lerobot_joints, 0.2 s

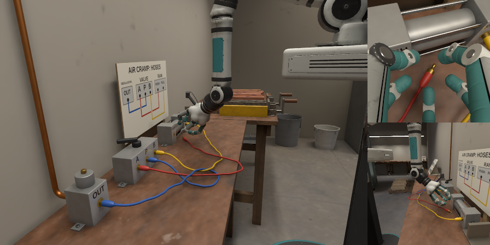R joints -13 60 120 20 -50 135, 607 59 78, 76 -9 -64, -53 -65 -54, 48, tips 0 -32 147, 31 -10 146, 19 26 147, -19 26 147, -31 -10 146. Torso joints 812. Base. Camera -12 891 380, 58 -77 -27, -80 -60 -4
{"j1.pos": -12.8, "j2.pos": 59.6, "j3.pos": 120.3, "j4.pos": 19.6, "j5.pos": -50.1, "j6.pos": 135.1, "grip.pos": 30, "thumb_x.pos": 0.0, "thumb_y.pos": -31.9, "thumb_z.pos": 146.7, "index_x.pos": 31.2, "index_y.pos": -10.1, "index_z.pos": 146.5, "middle_x.pos": 19.0, "middle_y.pos": 25.6, "middle_z.pos": 146.5, "ring_x.pos": -18.7, "ring_y.pos": 25.8, "ring_z.pos": 146.9, "little_x.pos": -30.8, "little_y.pos": -10.2, "little_z.pos": 146.2, "t1.pos": 812.1, "forward.pos": 0.0, "left.pos": 0.0, "turn_left.pos": 0.0}

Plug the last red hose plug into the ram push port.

{"j1.pos": -14.2, "j2.pos": 61.0, "j3.pos": 117.1, "j4.pos": 26.4, "j5.pos": -46.6, "j6.pos": 126.7, "grip.pos": 19, "thumb_x.pos": 0.0, "thumb_y.pos": -26.6, "thumb_z.pos": 144.3, "index_x.pos": 24.0, "index_y.pos": -7.9, "index_z.pos": 143.5, "middle_x.pos": 14.3, "middle_y.pos": 19.4, "middle_z.pos": 143.6, "ring_x.pos": -14.0, "ring_y.pos": 19.5, "ring_z.pos": 143.4, "little_x.pos": -24.1, "little_y.pos": -7.7, "little_z.pos": 143.3, "t1.pos": 812.1, "forward.pos": -0.1, "left.pos": 0.0, "turn_left.pos": 0.0}
